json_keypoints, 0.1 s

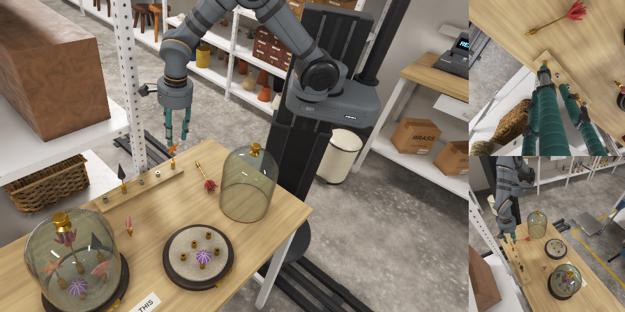R 300 -435 161, -3 -5 -100, 56 83 -6, 47. Base. Camera 1025 -158 759, -76 -8 -65, -20 97 12
{"arm": {"points": [303.6, -428.8, 280.9, 281.4, -462.6, 163.0, 318.6, -407.1, 159.1]}, "base": [0.0, 0.0, 0.000]}

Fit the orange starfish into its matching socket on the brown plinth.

{"arm": {"points": [303.9, -429.1, 280.2, 281.0, -463.0, 162.5, 318.6, -407.8, 158.3]}, "base": [0.1, 0.1, 0.000]}
